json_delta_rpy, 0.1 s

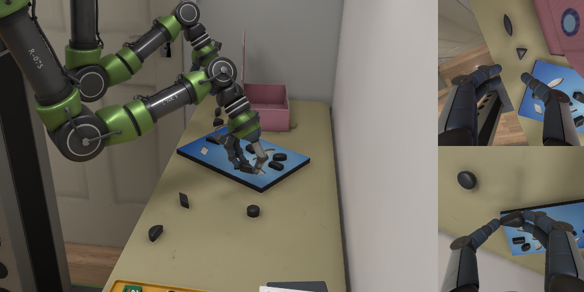R 498 64 881, 9 14 -99, -79 61 1, 36, tips 0 -27 145, 12 27 146, -12 26 147. L 327 428 935, -3 23 -97, 90 -43 -13, 32, tips 0 26 146, 12 -24 146, -12 -24 146. Base. Camera 599 -1012 1487, -14 88 -46, 99 16 0

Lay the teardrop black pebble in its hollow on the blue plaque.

{"right": {"position": {"x": -5.9, "y": 23.8, "z": 0.0}, "rotation": {"roll": 0.1, "pitch": -0.2, "yaw": 5.4}, "grip": 0.17}, "left": {"position": {"x": 2.9, "y": 18.6, "z": -11.5}, "rotation": {"roll": 1.3, "pitch": -0.5, "yaw": 4.0}}}
